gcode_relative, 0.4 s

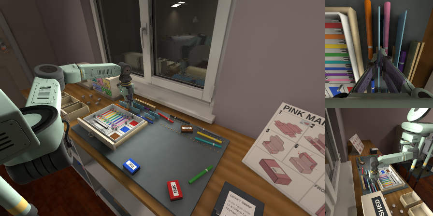R 743 294 47, 0 0 -100, 100 -1 0, 2. Base. Camera 207 -396 563, 67 51 -54, 61 -79 0

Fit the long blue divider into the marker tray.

G91 G1 X-5.0 Y-3.1 Z29.1 A0.0 B0.1 C-0.5 S0.0
